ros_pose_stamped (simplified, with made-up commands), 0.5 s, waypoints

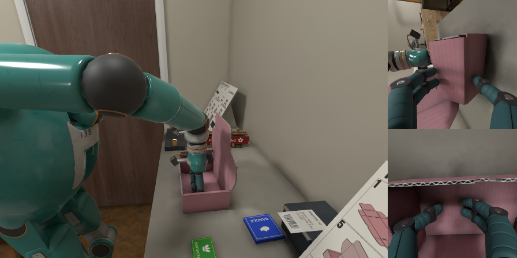R 484 -104 17, 1 -1 -100, -3 100 -1, 32, tips 0 -26 143, 12 23 144, -12 23 144. L 499 43 86, 8 -90 -42, 11 43 -90, 64, tips 0 46 145, 12 -38 147, -12 -32 146. Base. Camera 430 -646 425, 8 94 -33, 100 -9 -2
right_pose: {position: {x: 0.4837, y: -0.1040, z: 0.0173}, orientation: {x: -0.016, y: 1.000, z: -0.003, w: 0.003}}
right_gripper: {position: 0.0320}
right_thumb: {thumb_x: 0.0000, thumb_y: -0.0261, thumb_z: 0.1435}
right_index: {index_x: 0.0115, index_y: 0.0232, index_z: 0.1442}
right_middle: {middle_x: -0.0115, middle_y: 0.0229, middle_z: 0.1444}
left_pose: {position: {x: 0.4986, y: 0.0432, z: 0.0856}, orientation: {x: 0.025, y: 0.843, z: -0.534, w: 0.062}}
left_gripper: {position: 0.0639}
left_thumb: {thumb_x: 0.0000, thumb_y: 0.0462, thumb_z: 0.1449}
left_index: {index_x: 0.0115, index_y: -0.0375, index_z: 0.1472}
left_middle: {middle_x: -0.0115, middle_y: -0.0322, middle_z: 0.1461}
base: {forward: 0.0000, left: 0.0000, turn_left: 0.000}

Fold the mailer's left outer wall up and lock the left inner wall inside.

right_pose: {position: {x: 0.4819, y: -0.1052, z: 0.0025}, orientation: {x: -0.017, y: 1.000, z: -0.001, w: -0.001}}
right_gripper: {position: 0.0415}
right_thumb: {thumb_x: 0.0000, thumb_y: -0.0301, thumb_z: 0.1455}
right_index: {index_x: 0.0115, index_y: 0.0291, index_z: 0.1462}
right_middle: {middle_x: -0.0115, middle_y: 0.0286, middle_z: 0.1464}
left_pose: {position: {x: 0.5016, y: 0.0427, z: 0.0789}, orientation: {x: 0.023, y: 0.865, z: -0.497, w: 0.064}}
left_gripper: {position: 0.0446}
left_thumb: {thumb_x: 0.0000, thumb_y: 0.0406, thumb_z: 0.1459}
left_index: {index_x: 0.0115, index_y: -0.0247, index_z: 0.1442}
left_middle: {middle_x: -0.0115, middle_y: -0.0263, middle_z: 0.1451}
base: {forward: 0.0000, left: -0.0001, turn_left: 0.000}
